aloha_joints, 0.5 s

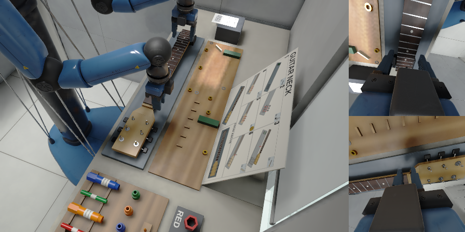R joints -24 6 104 0 -111 25, 430 -61 83, -1 0 -100, -1 -100 0, 23. L joints 18 -3 114 0 -111 -109, 392 320 81, 0 0 -100, -100 1 0, 68. Torso joints 725. Base. Camera 631 -537 742, -16 55 -82, 94 33 3
[0.321, -0.050, 1.987, -0.003, -1.935, -1.901, 0.72, -0.416, 0.101, 1.821, -0.001, -1.929, 0.429, 0.25, 0.725, 0.000, 0.000, 0.000]

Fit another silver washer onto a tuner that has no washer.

[0.321, -0.050, 1.987, -0.002, -1.935, -1.901, 0.72, -0.558, 0.402, 1.401, 0.004, -1.806, 0.572, 0.25, 0.725, 0.000, 0.000, 0.000]
